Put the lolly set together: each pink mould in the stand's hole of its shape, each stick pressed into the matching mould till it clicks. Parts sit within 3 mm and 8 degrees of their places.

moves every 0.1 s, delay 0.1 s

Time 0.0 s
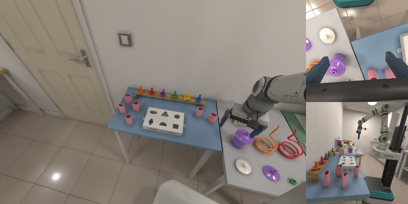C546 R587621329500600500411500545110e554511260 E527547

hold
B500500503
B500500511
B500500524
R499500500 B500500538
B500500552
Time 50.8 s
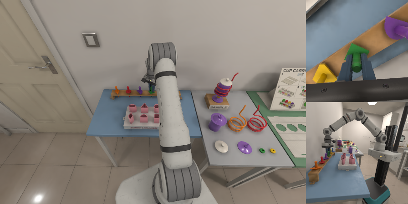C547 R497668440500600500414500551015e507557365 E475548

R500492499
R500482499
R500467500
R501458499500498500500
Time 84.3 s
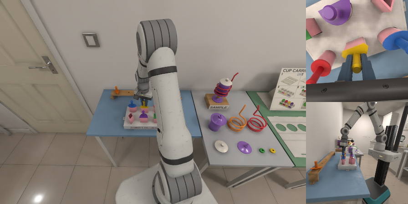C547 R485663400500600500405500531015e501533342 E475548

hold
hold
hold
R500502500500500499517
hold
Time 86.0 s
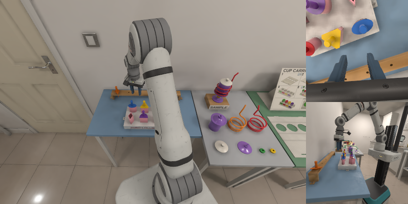C547 R470646411501600500405501530038e496534341 E475548

R459502531500499500500
R459503531
R459504532
R459506532
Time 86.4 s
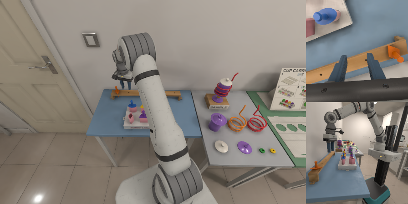C547 R452647425501600500404501529038e486546350 E475548

R461508530500499501500
R463510528
R473512521
R484512512501499500500
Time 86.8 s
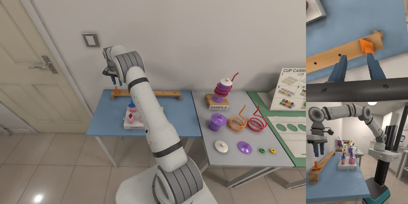C547 R433651439500600499404501527038e475571361 E475548

R494507505
hold
hold
hold
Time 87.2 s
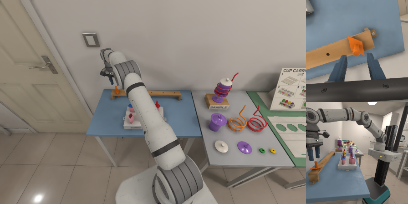C547 R430654441501600500404501527038e474574362 E475548

R501505500
R501512500
R501523500
R500529500
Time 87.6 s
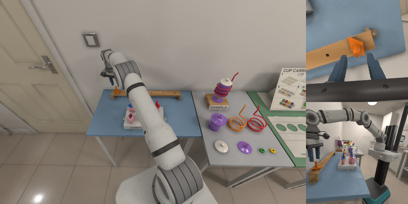C547 R431658442500600500404500527038e473576363 E475548

R500525500
R500516500500500500470
R500508500
R500504500
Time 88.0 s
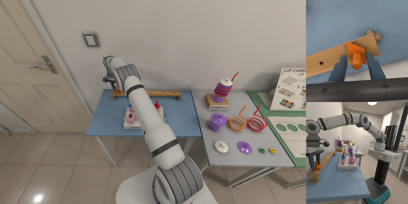C547 R431667442501600500404501527038e473580364 E475548

R500502500
hold
hold
hold
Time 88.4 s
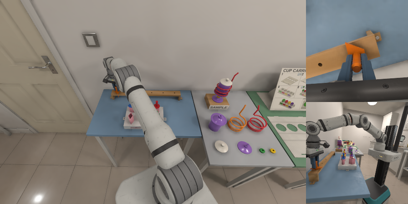C547 R431668442501600500404501527015e473581364 E475548

R500491499
R500480499
R501464500
R502455498500501500500
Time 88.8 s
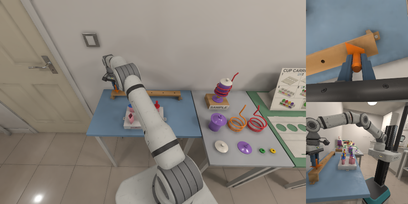C547 R431662441501600500404501527015e473578364 E475548

R507457487500503500500
R514466473500506500500
R520476462500507500500
R524485456499507500500
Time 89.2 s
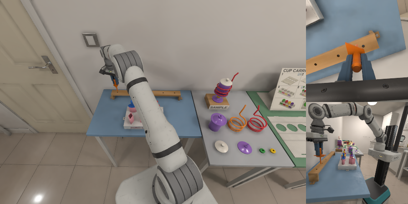C547 R435646434500600501406500533015e476562357 E475548

R525492453499507500500
R525495453500507500500
R525497452500507500500
R526498452499507500500
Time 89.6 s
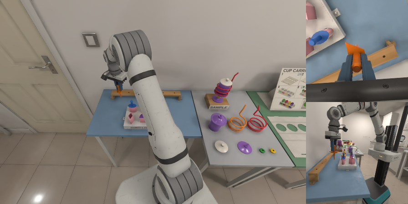C547 R446642413500600501410499543015e484541344 E475548

R526499452499507499500
R525500453499508499500
R525502453499507500500
R524504456499507500500
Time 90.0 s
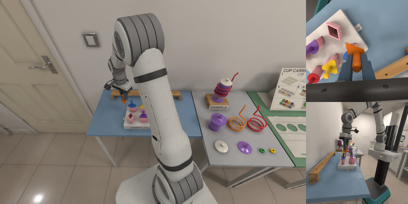C547 R458643390500600500416500554015e493525327 E475548

R518506467500505500500
R511506479500503500500
R505504490499502500500
hold
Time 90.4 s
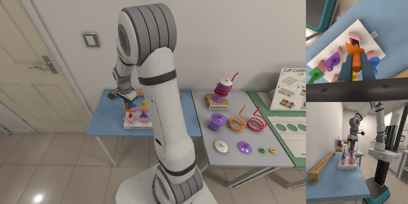C547 R464645379500600500419500558015e496522321 E475548

hold
hold
R501507500
R502515500
R502524500
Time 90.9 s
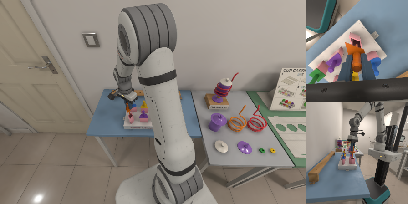C547 R464647379500600500419500559015e495523323 E475548

R501529500
R501528500
R500522500
R500515500
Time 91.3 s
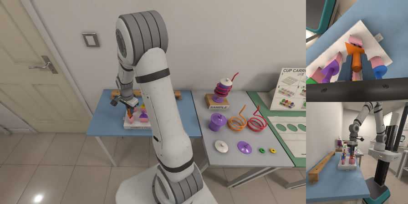C547 R465658379500600500419500559015e492527329 E475548

R500510499
R500508499
R500507500
R500505500
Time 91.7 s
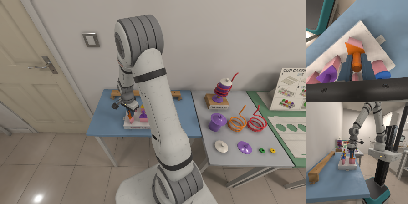C547 R465662380500600500419500559015e491529332 E475548

R501503500
hold
hold
hold
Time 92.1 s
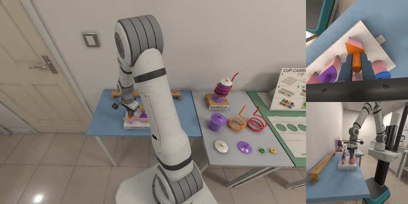C547 R465663380500600500419500559015e491529332 E475548

R500502500500500499517
R500501500
hold
R500497500
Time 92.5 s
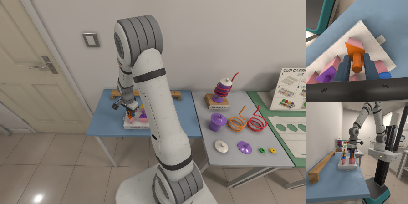C547 R465663379500600500419500559029e491529332 E475548

R500491500
R500484500
R500470500
R501457499500500500528
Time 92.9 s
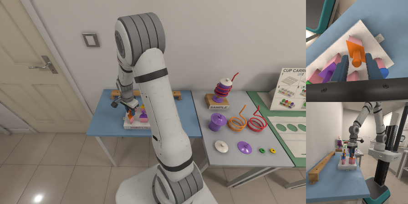C547 R465656379500600500419500559032e493526327 E475548

R502451497
R503451494
R507455488
R510462481
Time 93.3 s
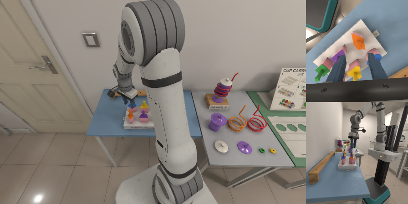C547 R466637377500600500419500559047e499519317 E475548

R511477480
R509492483
R505499491
hold
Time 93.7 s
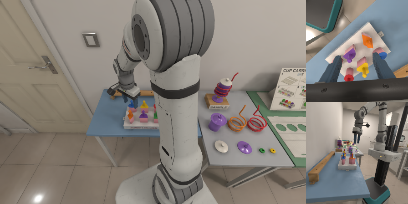C547 R470629370500600500419500559060e505514305 E475548

hold
hold
hold
hold
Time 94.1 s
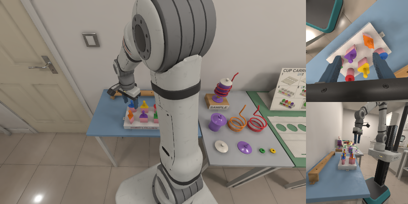C547 R470629369500600500419500559060e505514305 E475548

hold
hold
hold
hold
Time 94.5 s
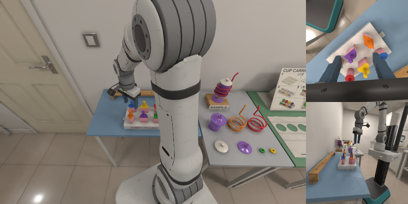C547 R470629370500600500419500559060e505514305 E475548

done
